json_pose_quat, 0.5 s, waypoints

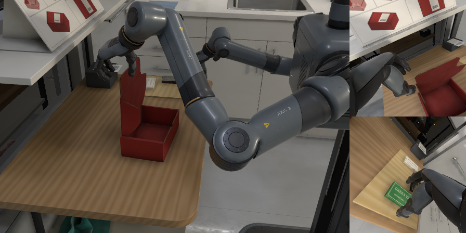R 460 -430 831, 0 -12 -99, 99 -10 1, 79, tips 17 -1 124, 28 95 125, 6 94 125, -17 95 121. L 633 88 1081, -4 -34 -94, -99 11 0, 43, tips 17 -17 123, 26 -77 125, 6 -77 124, -15 -77 121. Base. Camera 372 998 1487, 10 -85 -51, -99 -12 1
{"right": {"position": [0.460, -0.430, 0.831], "rotation": [0.046, 0.740, 0.669, -0.042], "gripper": 0.079, "thumb": [0.017, -0.001, 0.124], "index": [0.028, 0.095, 0.125], "middle": [0.006, 0.094, 0.125], "ring": [-0.017, 0.095, 0.121]}, "left": {"position": [0.633, 0.088, 1.081], "rotation": [0.129, 0.656, -0.735, 0.115], "gripper": 0.043, "thumb": [0.017, -0.017, 0.123], "index": [0.026, -0.077, 0.125], "middle": [0.006, -0.077, 0.124], "ring": [-0.015, -0.077, 0.121]}, "base": [0.000, 0.000, 0.000]}

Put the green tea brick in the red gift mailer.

{"right": {"position": [0.460, -0.429, 0.806], "rotation": [0.046, 0.736, 0.675, -0.042], "thumb": [0.016, -0.001, 0.124], "index": [0.028, 0.094, 0.125], "middle": [0.006, 0.095, 0.125]}, "left": {"position": [0.633, 0.089, 1.081], "rotation": [0.133, 0.657, -0.732, 0.119], "gripper": 0.044, "thumb": [0.017, -0.016, 0.123], "ring": [-0.016, -0.078, 0.121]}}
